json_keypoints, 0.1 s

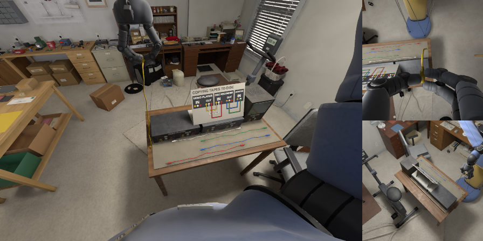R 629 12 621, -7 1 -100, 16 99 0, 3, tips 0 -14 158, 15 12 160, -15 12 160. Base. Camera 131 -21 814, 65 -15 -75, -23 -97 0
{"arm": {"points": [636.9, 10.2, 740.6, 627.1, 0.4, 620.9, 630.8, 22.9, 620.9], "thumb": [0.0, -13.6, 158.1], "index": [15.2, 11.8, 159.9], "middle": [-15.2, 11.5, 160.3]}, "base": [0.0, 0.0, 0.000]}

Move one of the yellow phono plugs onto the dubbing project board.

{"arm": {"points": [625.8, 3.1, 696.3, 614.8, -4.3, 576.6, 619.5, 15.2, 576.6], "thumb": [0.0, -0.6, 151.0], "index": [15.2, 1.6, 154.5], "middle": [-15.2, -4.0, 149.0]}, "base": [0.1, 0.2, 0.000]}
